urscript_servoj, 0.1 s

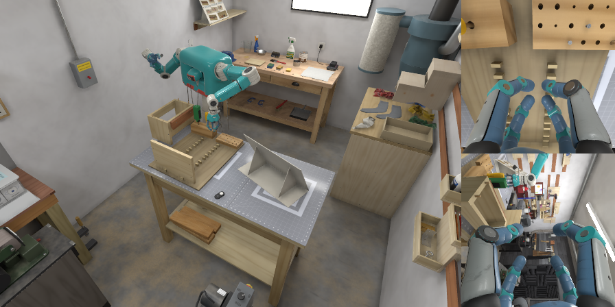R joints 11 44 24 133 126 -69 16, 303 -228 1383, 14 99 -1, 71 -10 69, 55, tips 0 -35 123, 34 0 123, 0 34 123, -34 0 123. L joints 69 106 -92 123 93 -62 2, 311 475 1112, 0 -1 -100, -88 47 -1, 18, tips 0 16 123, 16 0 123, 0 -16 123, -16 0 123. Torso joints 651. Base. Camera 1224 1671 2123, -52 -58 -63, -75 67 0
servoj([0.1869, 0.7609, 0.4155, 2.3223, 2.2035, -1.2109, 0.2773]) # right
rq_move(143) # right
set_thumb([0.000, -0.035, 0.123]) # right
set_index([0.034, 0.000, 0.123]) # right
set_middle([0.000, 0.034, 0.123]) # right
set_ring([-0.034, 0.000, 0.123]) # right
servoj([1.2097, 1.8422, -1.5987, 2.1398, 1.6241, -1.0767, 0.0329]) # left
rq_move(218) # left
set_thumb([0.000, 0.016, 0.123]) # left
set_index([0.016, 0.000, 0.123]) # left
set_middle([0.000, -0.016, 0.123]) # left
set_ring([-0.016, 0.000, 0.123]) # left
set_torso([0.651])
set_base([0.000, 0.000, 0.0000])

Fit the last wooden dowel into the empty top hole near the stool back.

servoj([1.1219, 1.9505, -1.6478, 2.1070, 1.6373, -0.9725, -0.1387]) # left
rq_move(216) # left
set_index([0.015, 0.000, 0.123]) # left
set_middle([0.000, -0.015, 0.123]) # left
set_ring([-0.017, 0.000, 0.123]) # left
set_base([0.000, 0.000, -0.0003])
